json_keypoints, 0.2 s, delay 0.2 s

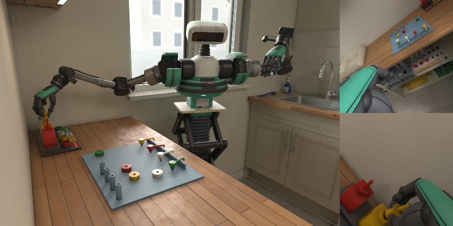R 168 -827 158, 0 -11 -99, 59 -80 9, 9, tips 15 36 123, 23 59 124, 5 61 124, -10 42 56, -22 41 51. L 298 236 337, 0 0 -100, -46 89 0, 96, tips 15 12 123, 21 -106 124, 4 -106 125, -13 -107 122, -28 -104 102. Base. Camera 1295 -510 438, -94 23 -26, 24 97 0
{"right": {"points": [167.2, -814.0, 277.4, 158.9, -815.5, 156.8, 176.2, -839.0, 159.5], "thumb": [15.2, 35.9, 123.4], "index": [23.4, 59.5, 124.3], "middle": [5.4, 60.8, 124.1], "ring": [-10.1, 42.2, 56.1], "little": [-21.8, 41.4, 50.7]}, "left": {"points": [298.5, 236.1, 457.4, 271.5, 287.2, 337.3, 325.1, 184.4, 337.4], "thumb": [15.1, 12.0, 123.1], "index": [21.1, -105.7, 124.2], "middle": [4.0, -106.2, 125.3], "ring": [-12.5, -106.9, 121.5], "little": [-28.1, -104.4, 102.2]}, "base": [0.0, 0.0, 0.000]}

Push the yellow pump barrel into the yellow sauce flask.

{"right": {"points": [166.6, -813.8, 255.0, 161.3, -819.0, 134.9, 173.1, -835.1, 136.7], "thumb": [14.8, 46.3, 119.7], "index": [22.4, 53.9, 122.5], "middle": [5.9, 54.2, 121.9], "ring": [-10.2, 42.4, 55.9], "little": [-21.3, 41.0, 51.6]}, "left": {"points": [298.7, 236.2, 457.4, 271.6, 287.4, 337.3, 325.3, 184.6, 337.4]}, "base": [0.0, -0.1, 0.000]}
